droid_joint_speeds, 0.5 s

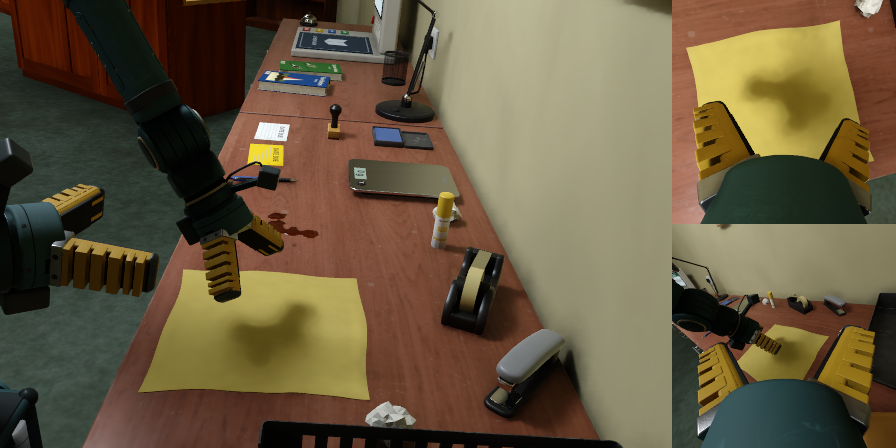R joints 17 29 -10 129 112 65 12, 545 -210 219, 78 62 -13, 61 -79 -8, 87. L joints -36 60 -27 99 142 5 41, 643 -29 73, 54 -19 -82, -34 -94 0, 87. Torso joints 100. Camera 711 -714 497, 4 89 -45, 100 0 8

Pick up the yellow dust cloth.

[0.00, 0.00, 0.00, 0.00, 0.00, 0.00, 0.00, 0.00, 0.05, 0.20, -0.01, -0.15, 0.01, 0.06, 0.03, 0.00, 0.000]
